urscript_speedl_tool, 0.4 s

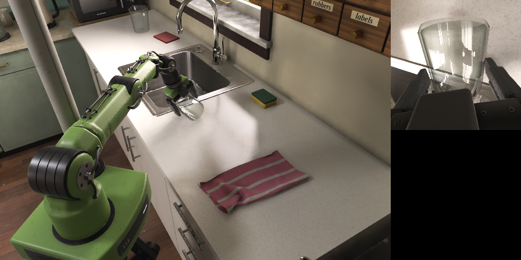R -92 715 1085, 25 94 25, -68 35 -64, 94. Camera 755, -5 62 79, 100 7 0

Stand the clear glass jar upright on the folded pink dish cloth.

speedl(in_tool([0.002, 0.000, 0.001, 0.00, 0.00, 0.00]), a=5)
rq_move(49)
